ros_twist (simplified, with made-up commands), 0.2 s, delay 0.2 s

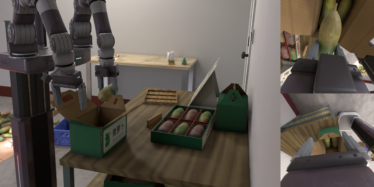R 489 -339 247, -3 17 -98, -98 -18 0, 94. L 435 -53 220, 1 5 -100, -94 -33 -2, 52. Base. Camera 1285 -1143 599, -51 82 -27, 84 53 2

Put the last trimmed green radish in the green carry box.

right_twist: {linear: {x: 0.000, y: 0.000, z: 0.000}, angular: {x: 0.00, y: 0.00, z: 0.00}}
right_gripper: {position: 0.094}
left_twist: {linear: {x: 0.022, y: -0.121, z: -0.079}, angular: {x: -0.03, y: 0.02, z: -0.22}}
left_gripper: {position: 0.046}
cmd_vel: {linear: {x: 0.000, y: 0.000}, angular: {z: 0.00}}
